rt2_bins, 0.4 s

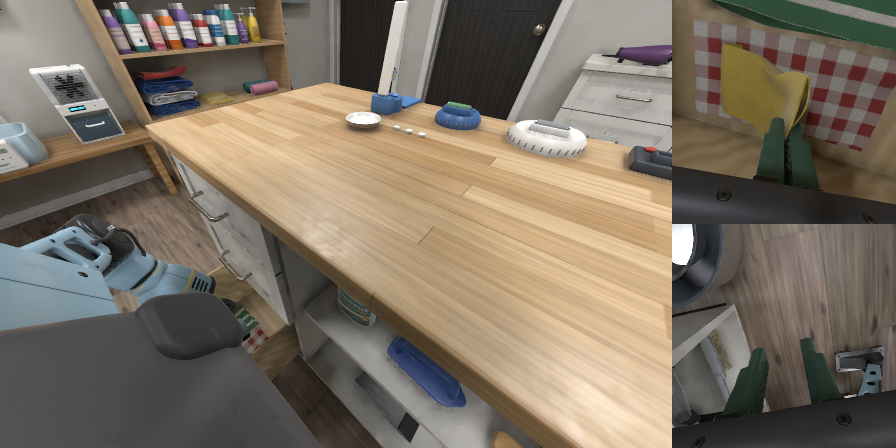R 239 -459 499, 0 -1 -100, -100 0 0, 31. L 248 470 256, -15 0 -99, 99 0 -15, 3. Base. Head 42 42. Camera 261 56 1044, 55 50 -67, 67 -74 0

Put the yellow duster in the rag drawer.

0 128 128 128 128 128 128 182 146 128 111 128 122 128 255 128 128 128 128 128
